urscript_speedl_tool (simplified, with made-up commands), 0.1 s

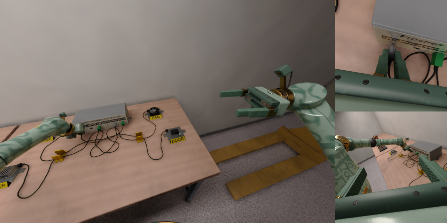R 199 211 281, -100 8 1, 2 15 99, 110. L -544 568 436, -15 86 48, 96 0 29, 13. Base. Camera 615, 0 67 75, 100 0 0

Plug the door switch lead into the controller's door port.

right: speedl(in_tool([0.000, 0.000, 0.000, 0.00, 0.00, 0.00]), a=5)
right: rq_move(0)
left: speedl(in_tool([0.034, 0.001, 0.024, 0.00, 0.00, 0.00]), a=5)
left: rq_move(255)
set_base([-0.003, -0.001, 0.01])
